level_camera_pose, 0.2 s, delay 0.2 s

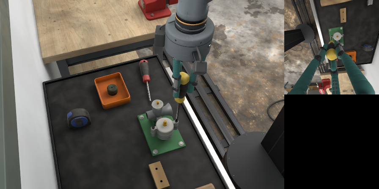R 89 572 478, -1 100 -1, -62 -1 -79, 31. Base. Camera 1775, -2 78 62, 100 2 0
R522643370499600499438499421031 B500500500

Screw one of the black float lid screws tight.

R522643369499600501400499505000
